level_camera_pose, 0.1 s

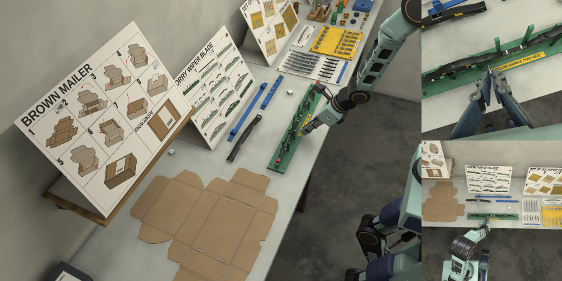R 287 1022 987, -43 86 27, 53 0 85, 7. Base. Camera 1926, -5 73 68, 100 7 0
R572756497457586527553500585007 B500500500

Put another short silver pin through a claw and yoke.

R571755497457586526554501584000
